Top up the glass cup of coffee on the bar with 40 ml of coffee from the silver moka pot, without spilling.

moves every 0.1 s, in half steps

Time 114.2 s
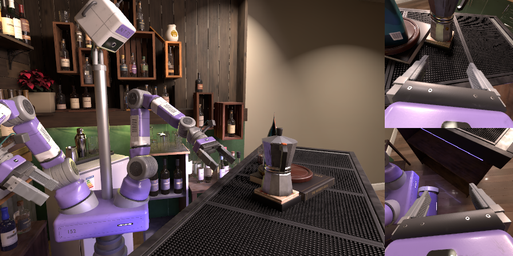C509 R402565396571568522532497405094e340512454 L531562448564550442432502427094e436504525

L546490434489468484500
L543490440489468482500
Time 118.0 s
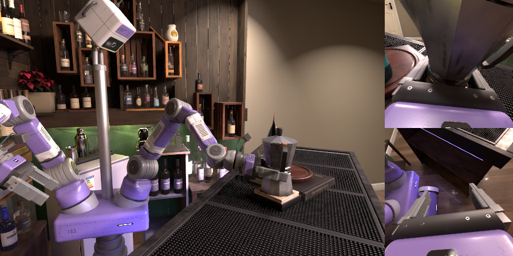C509 R402565396571568522532497405094e340512454 L575561424594516470470500405084e484516497

L492488501500506500500
L481476507500512500500
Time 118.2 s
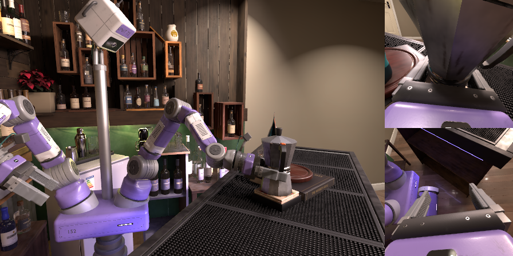C509 R402565396570568522532497405094e340512454 L574561424593517468467500406084e484516498

L461460523500516498500
L445454535498518498500
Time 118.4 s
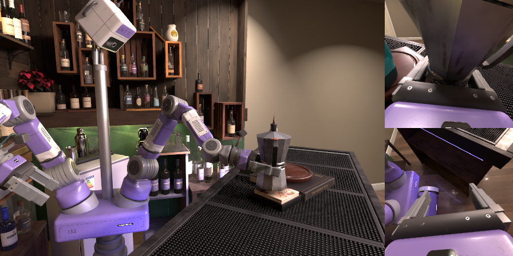C509 R402565396570568522532497405094e340512454 L569557427591516462461500408084e479513502

L431458550496520501500
L429468562496520501500
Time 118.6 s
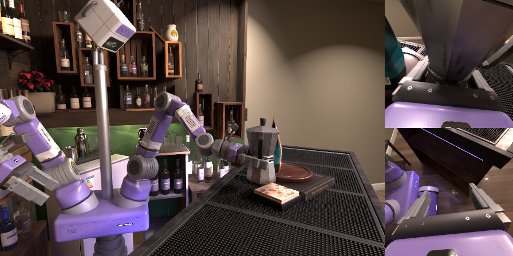C509 R402565396570568522532497405094e340512454 L562553433588516454454499411084e472509509

L436476576496520501500
L445484582494518501500
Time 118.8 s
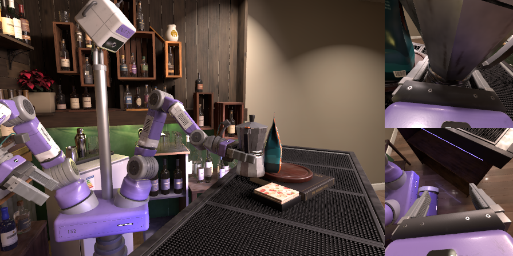C509 R402565396570568522532497405094e340512454 L555551441584515448447498415084e463506517

L466490579492516503500
L485494571493514505500e472510574
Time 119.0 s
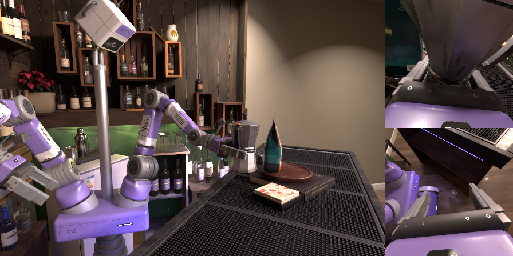C509 R402565396570568522532497405094e340512454 L552551449580515443443495418084e456506525

L495494568493512505500e492524588
L501496569490512504500e508542608
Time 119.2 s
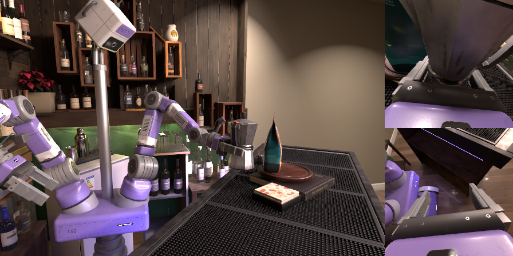C509 R402565396570568522532497405094e340512454 L551551454578515439440492420084e455508534

L508500572491512506500e520560618
L516504574489514508500e525584628
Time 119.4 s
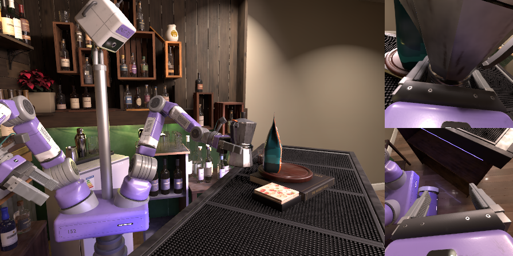C509 R402565396570568522532497405094e340512454 L553551464574515434435487425084e457514547

L524506583487514508500e533618640
L531514590484516511500
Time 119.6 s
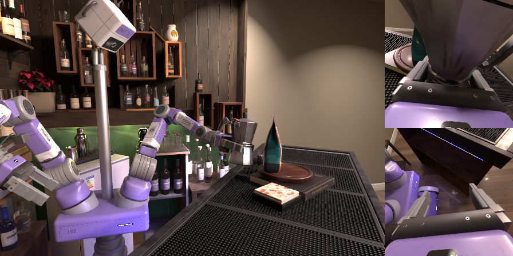C509 R402565396570568522532497405094e340512454 L556553473570514429432482429084e460526562

L537516589482516515500
L543518586483516517500e530638572
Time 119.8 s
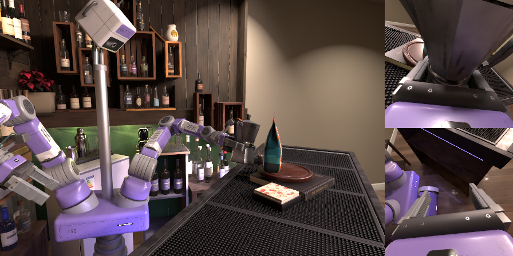C509 R402564396570568522532497405094e340512454 L559555481565513425430475434084e465543574

L546516582480516515500e528616544
L545516578480514515500e529596526
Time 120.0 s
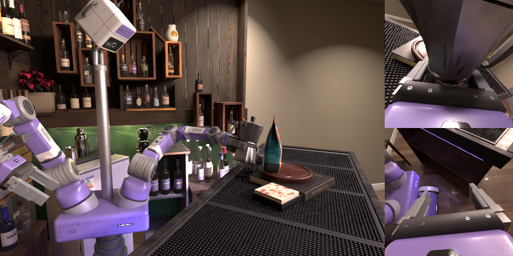C509 R402565396570568522532497405094e340512454 L565558492558511419427463442084e468556580

L542516568482510515500e524568512
L535514555486508514500e524538500
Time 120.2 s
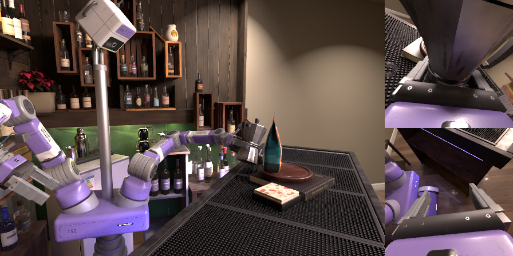C509 R402564396570568522532497405094e340512454 L570560499555509417427456448084e471565581

L525508538489508510500e518520497
L516502524495504507500e515510495
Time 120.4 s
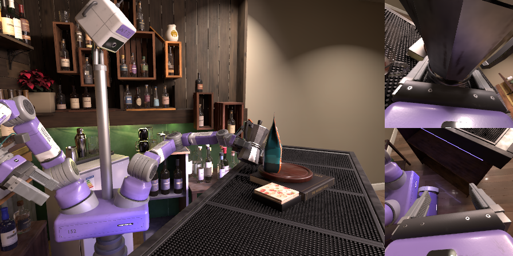C509 R402564396570568522532497405094e340512454 L572561502552508415427451451084e473567581

L508500511e504506499
L500496502500500500500e502502500
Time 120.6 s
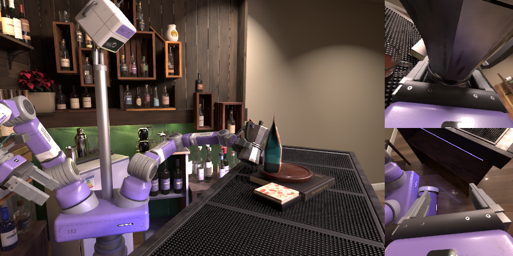C509 R402565396570568522532497405094e340512454 L573562503552509415428450451084e474568581

Le500498500
L498496500
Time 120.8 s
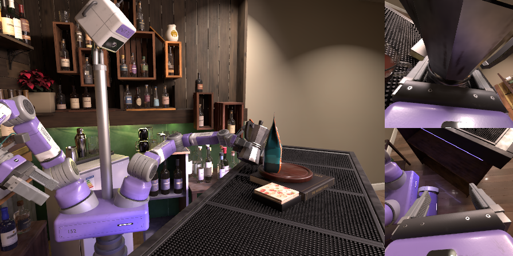C509 R402565396570568522532497405094e340512454 L573561503552509415428451451084e474568581

hold
hold
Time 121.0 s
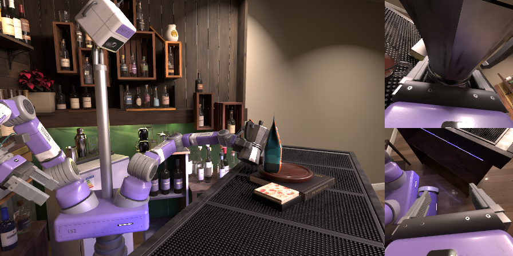C509 R402565396570568522532497405094e340512454 L573562503552509415428451451084e474568581

hold
hold
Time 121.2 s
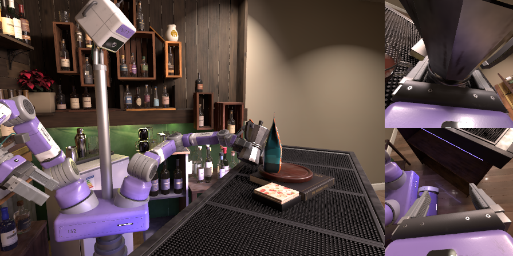C509 R402565396570568522532497405094e340512454 L573562503552509415428451451084e474568581

hold
hold
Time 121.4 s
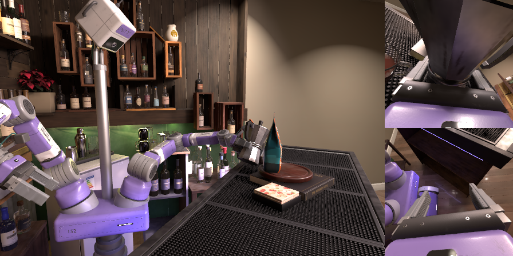C509 R402565396570568522532497405094e340512454 L573562503552509415428451451084e474568581

hold
hold
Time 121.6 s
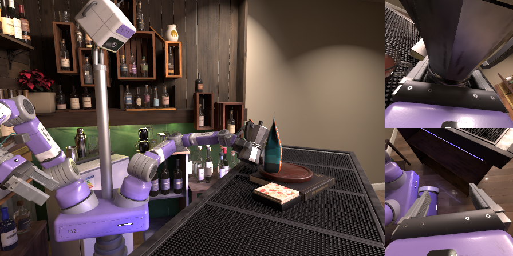C509 R402565396570568522532497405094e340512454 L573561503552509415428451451084e474568581

hold
hold
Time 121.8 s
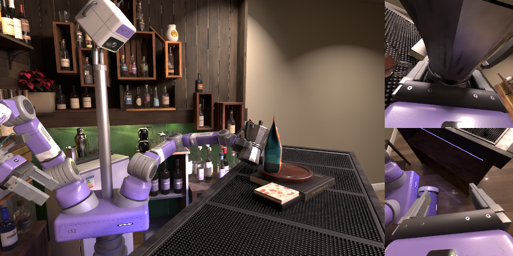C509 R402565396570568522532497405094e340512454 L573561503552509415428451451084e474568581

hold
hold
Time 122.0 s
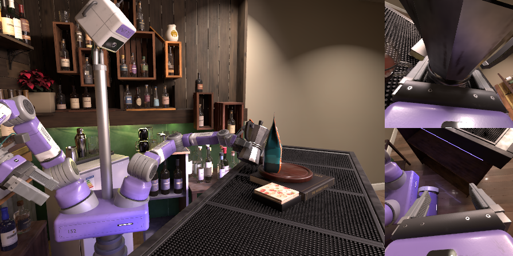C509 R402565396570568522532497405094e340512454 L573561503552509415428451451084e474568581

L498496500498500500500
L496498501495500505500e494494501
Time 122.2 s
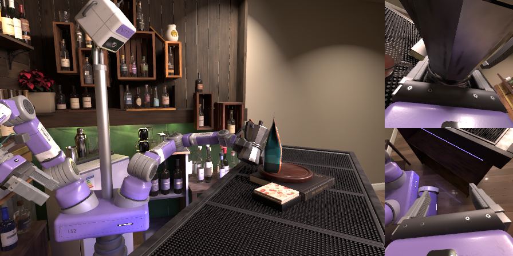C509 R402565396570568522532497405094e340512454 L573561503552508415428450451084e474569581

L492502499490502512500e492490501
L491504497488502512500e494492501
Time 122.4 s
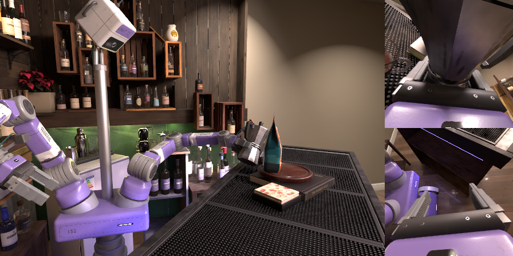C509 R402565396570568522532497405094e340512454 L572562503551507414431444455084e473568581

L493504497490500512500e498498500
L495502497493500509500
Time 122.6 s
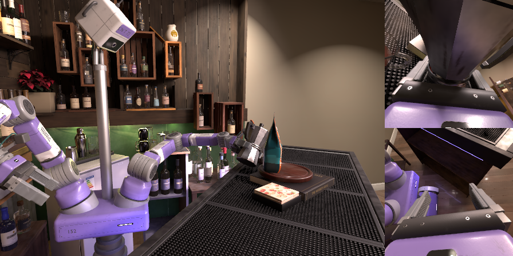C509 R402565396570568522532497405094e340512454 L572563503551506414433439457084e473568581

L496498499495500507500
hold
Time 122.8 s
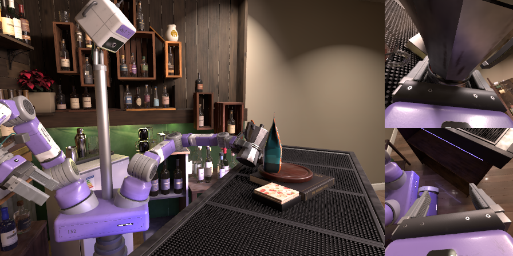C509 R402565396570568522532497405094e340512454 L571563503550506414435437458084e473568581

hold
L498498500500500500500
